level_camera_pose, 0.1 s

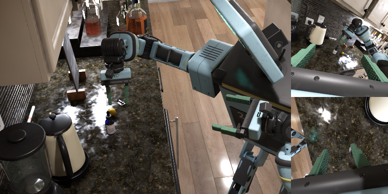R -159 847 1172, 1 96 -27, -100 -1 -9, 53. L 187 713 900, -87 7 50, 47 -23 85, 110. Camera 1039, -4 58 81, 100 7 0
R460712543501596473400499491053 L547678475413507550547477585110

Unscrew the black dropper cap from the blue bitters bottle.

R455717542501599486401498483053
